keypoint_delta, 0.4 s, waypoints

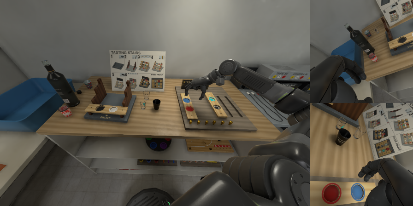R 243 384 490, 0 100 1, -86 -1 51, 66, tips 15 6 125, 24 87 125, 6 87 125, -10 40 66, -22 39 59. L -449 192 113, -2 100 9, 23 9 -97, 36, tips 16 -21 124, 23 -72 125, 6 -72 126, -10 -40 66, -22 -39 60. Base. Head -29 40. Camera 500, 1 68 74, 100 -2 0

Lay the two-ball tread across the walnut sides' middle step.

R658517525516501538483501459t500500500i500500500m500499500r500500500l500500501 L500500500502500496500500505t500500500m500500500r500500499l500500500 B500500500
